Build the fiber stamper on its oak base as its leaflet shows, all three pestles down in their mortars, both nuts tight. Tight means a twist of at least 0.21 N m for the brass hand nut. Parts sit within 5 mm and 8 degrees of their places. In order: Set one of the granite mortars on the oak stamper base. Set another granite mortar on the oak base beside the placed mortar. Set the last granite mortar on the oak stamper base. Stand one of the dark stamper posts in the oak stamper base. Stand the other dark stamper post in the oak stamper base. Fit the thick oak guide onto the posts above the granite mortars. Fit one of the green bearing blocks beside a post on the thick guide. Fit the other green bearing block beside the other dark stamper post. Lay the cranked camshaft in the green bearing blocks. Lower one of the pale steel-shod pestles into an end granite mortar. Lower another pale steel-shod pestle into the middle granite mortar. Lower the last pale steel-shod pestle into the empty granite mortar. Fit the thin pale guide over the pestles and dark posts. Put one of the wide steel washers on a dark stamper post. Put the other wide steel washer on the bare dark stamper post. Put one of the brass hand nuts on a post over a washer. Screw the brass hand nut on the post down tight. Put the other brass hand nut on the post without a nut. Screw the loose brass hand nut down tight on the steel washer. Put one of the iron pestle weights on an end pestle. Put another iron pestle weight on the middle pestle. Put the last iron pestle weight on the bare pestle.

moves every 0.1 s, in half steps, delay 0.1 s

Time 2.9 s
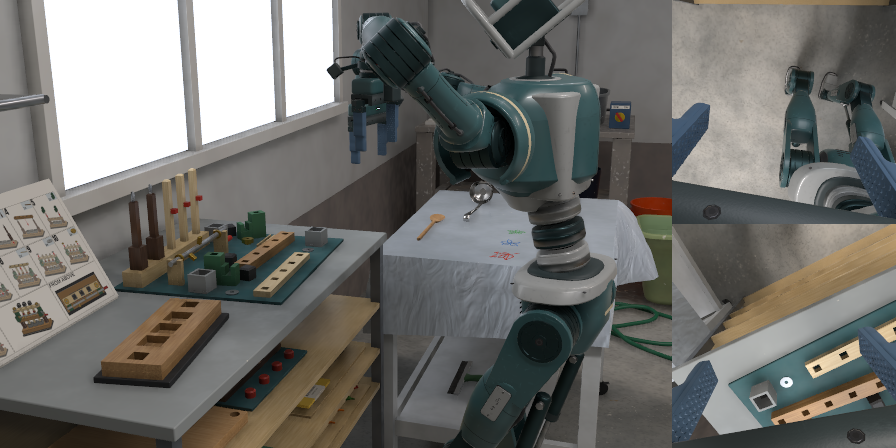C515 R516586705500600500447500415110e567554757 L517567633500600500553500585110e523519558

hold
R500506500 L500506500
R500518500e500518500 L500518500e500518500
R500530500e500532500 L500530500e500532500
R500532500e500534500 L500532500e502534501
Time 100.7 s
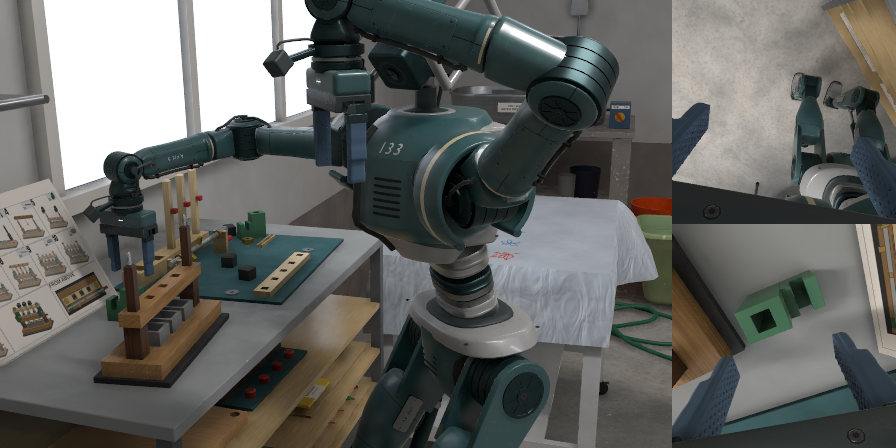C515 R391630638499600501411499546069e447570688 L500553500500600500464500593110e567524477

R500484488500574500500
R500482488500576500500
R499482490500576500500
R499484490500576500500
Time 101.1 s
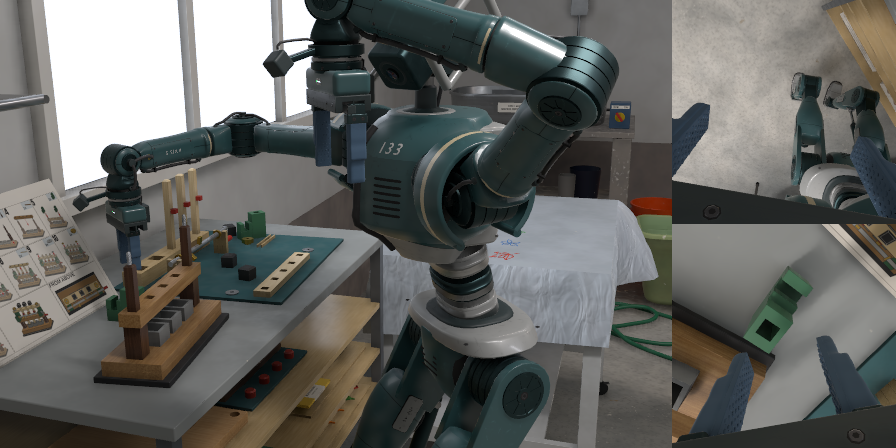C515 R391625635500600501456499590050e446568687 L500554500500600500464500593110e567524477

R500486488500576500500
R500496488500574500500
R500508491500570500500e497496494
R501530494500548500500
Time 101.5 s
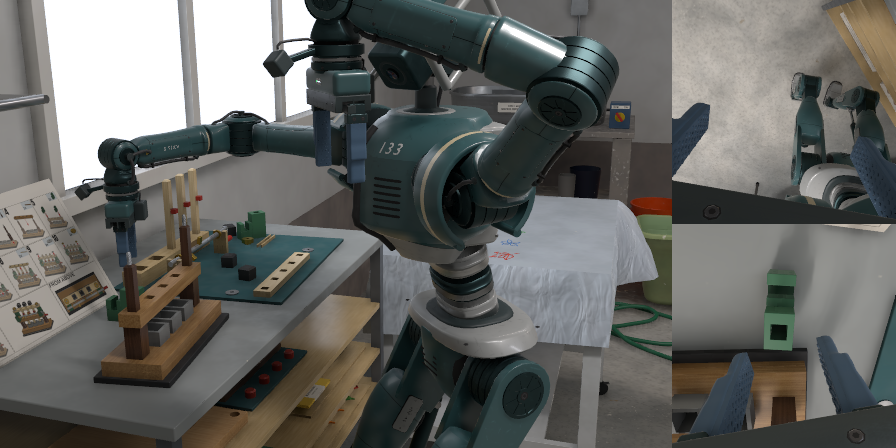C515 R391624633500600500510500599050e445568685 L500554500500600500464500593110e567524477

R500544496500522500500
R501534498
hold
hold
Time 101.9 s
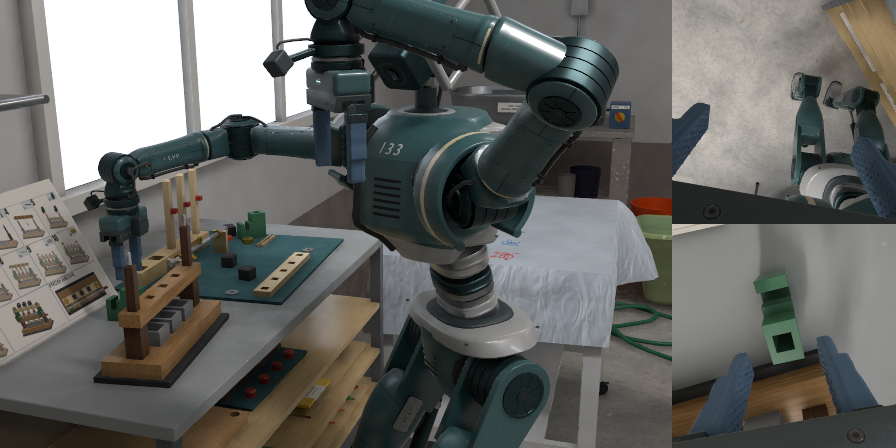C515 R391630632500600500527500596050e445569685 L500554500500600500464500593110e567524477

hold
R500520500
R498542499
R500552500
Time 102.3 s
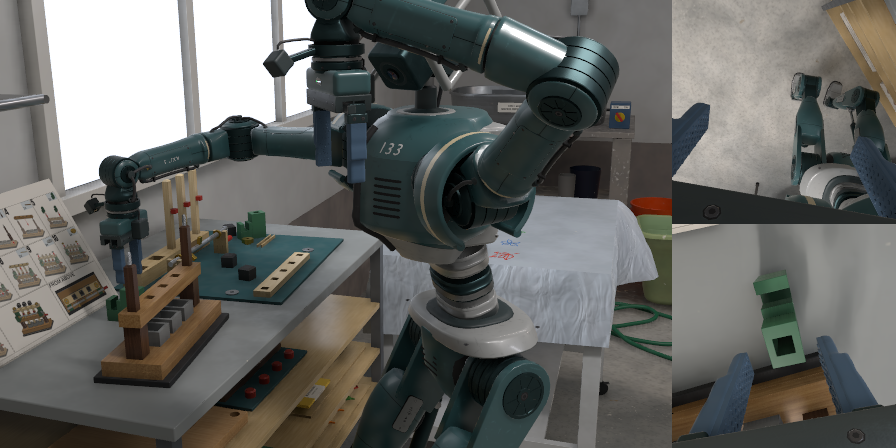C515 R391633632500600500526500596050e445570685 L500554500500600500464500593110e567524477

R500548500
R500536500
R500524500
hold
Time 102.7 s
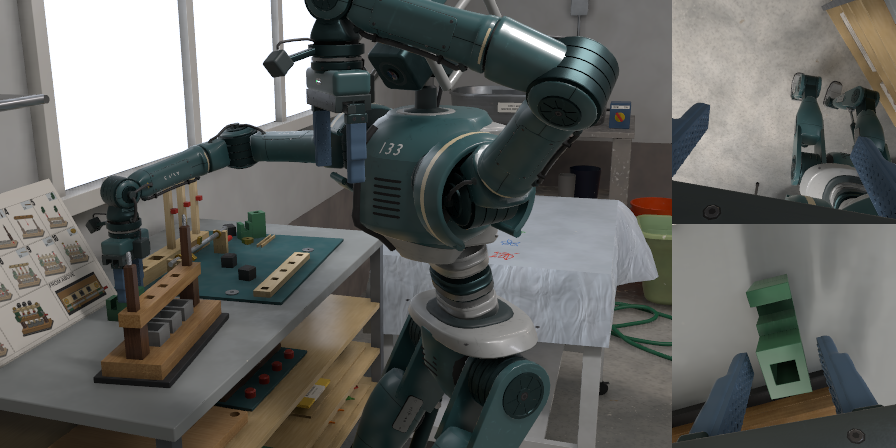C515 R391642632500600500526499597050e445574683 L500554500500600500464500593110e567524477

hold
hold
R500500500500500500469
hold
hold
